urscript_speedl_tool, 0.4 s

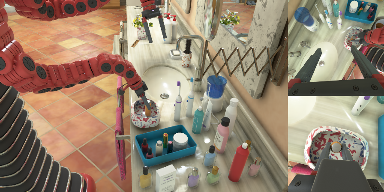R 18 714 945, 40 91 9, 23 0 -97, 29. L 65 410 1085, 28 90 -33, -79 2 -62, 80. Camera 787, 0 57 82, 100 0 0

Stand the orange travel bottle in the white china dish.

speedl(in_tool([-0.005, 0.001, 0.009, 0.00, 0.00, 0.00]), a=5) # right
rq_move(172) # right
speedl(in_tool([0.000, 0.000, 0.000, 0.00, 0.00, 0.00]), a=5) # left
rq_move(0) # left
